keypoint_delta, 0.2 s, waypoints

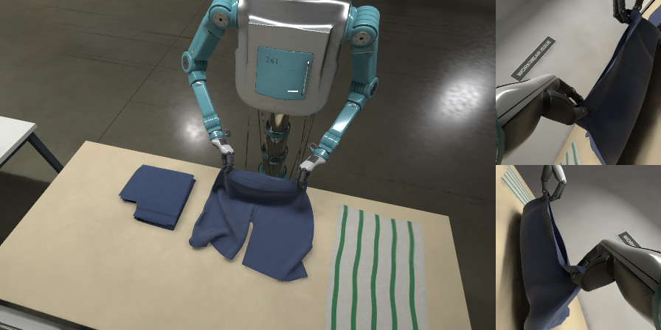R -85 970 708, -2 76 -65, 56 -54 -64, 0, tips 16 45 121, 16 58 125, 4 57 124. L 225 970 629, -24 79 -57, 65 56 51, 0, tips 19 -44 122, 23 -57 126, 4 -49 123. Base. Camera 1951, 0 80 60, 100 -1 0

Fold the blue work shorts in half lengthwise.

R510540540500500500500500500t502521489i503480491m500492496 L510540540t501476488i497523489m501505497 B500500500
